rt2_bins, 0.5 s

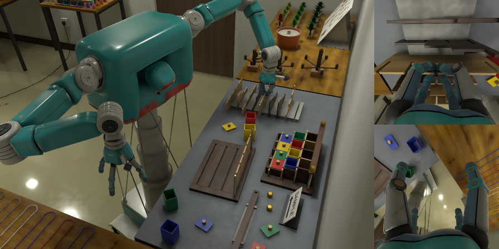R 327 -385 289, -1 -1 -100, -91 -41 1, 126, tips 0 -73 123, 72 0 123, 0 72 123, -72 0 123. L 294 525 84, -2 0 -100, 88 -48 -2, 4, tips 0 9 121, 9 0 123, 0 -9 122, -9 0 122. Base. Camera 976 -772 1045, -54 57 -62, 75 66 -5

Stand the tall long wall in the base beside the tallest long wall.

0 128 128 128 128 128 128 0 128 128 128 128 128 128 128 128 128 128 128 128 128 128 140 128 128 128 255 128 123 122 122 128 118 128 134 117 134 128 118 128 128 128
